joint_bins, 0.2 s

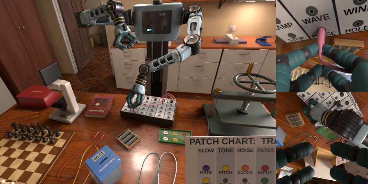R joints 92 61 -75 128 90 -79 -65, 434 -136 1146, 32 30 -90, -68 73 0, 19, tips 19 -18 109, 19 18 109, -19 18 109, -19 -18 109. L joints 65 1 -103 68 -149 47 159, 556 -109 858, 58 -28 -76, 44 90 0, 0, tips 17 5 129, 19 -10 130, -19 -5 131, -19 4 131. Torso joints 773. Base. Camera 1205 58 1402, -82 -16 -56, -16 99 -5

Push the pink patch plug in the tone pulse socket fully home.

128 128 128 129 128 128 129 45 128 128 128 128 128 128 128 128 128 128 128 128 128 129 128 130 127 129 129 0 128 129 129 128 128 129 128 127 129 128 129 129 128 128 128 128
